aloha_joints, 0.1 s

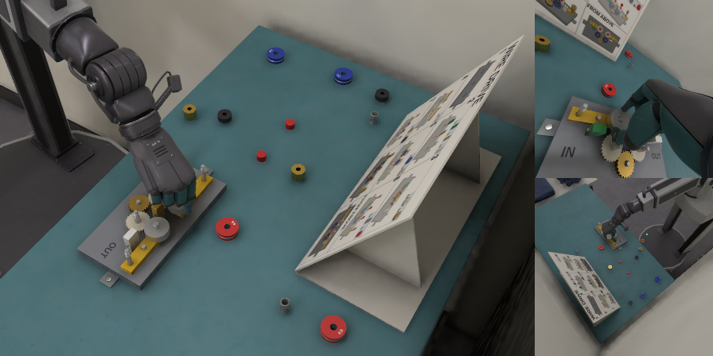R joints 3 79 54 -7 -42 12, 685 -29 51, 0 0 -100, 98 -19 0, 15, tips 15 21 121, 15 68 123, 7 33 71, -8 28 64, -17 31 57. Torso joints 703. Base. Camera 1211 -422 890, -41 48 -77, 75 66 1
[0.046, 1.380, 0.054, -0.123, -0.742, 0.205, 0.16, 0.015, 0.021, 0.121, 0.015, 0.068, 0.123, 0.007, 0.033, 0.071, -0.008, 0.028, 0.064, -0.017, 0.031, 0.057, 0.703, 0.000, 0.000, 0.000]

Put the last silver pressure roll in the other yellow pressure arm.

[0.046, 1.369, 0.055, -0.125, -0.732, 0.208, 0.00, 0.017, 0.038, 0.118, 0.018, 0.051, 0.120, 0.007, 0.032, 0.072, -0.008, 0.028, 0.063, -0.016, 0.031, 0.058, 0.703, 0.000, 0.000, 0.000]
